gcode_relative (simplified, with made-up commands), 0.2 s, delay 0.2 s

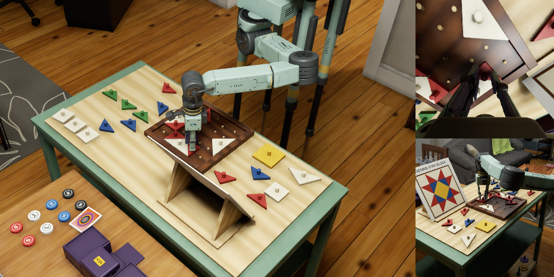R 681 116 878, 0 0 -100, 66 75 0, 24. Base. Camera 1541 945 2038, -54 -48 -69, -68 73 3

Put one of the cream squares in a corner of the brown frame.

G91 G1 X17.4 Y-27.6 Z17.1
